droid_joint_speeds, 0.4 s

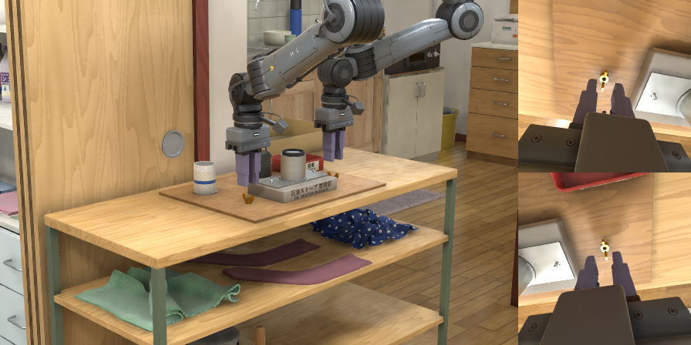R joints -10 24 -58 101 -14 -75 76, 157 -58 74, 0 0 -100, -3 -100 0, 22. L joints -39 7 -5 107 -5 -67 11, 167 238 64, 0 0 -100, -3 -100 0, 22. Torso joints 681. Base. Camera -1145 1604 547, 66 -71 -24, -73 -68 0

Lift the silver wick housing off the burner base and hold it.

[0.06, -0.25, -0.11, 0.21, 0.03, -0.47, 0.04, 0.33, -0.20, -0.12, 0.16, 0.53, -0.15, -0.34, -0.03, 0.34, -0.001, 0.000, 0.000, 0.000]
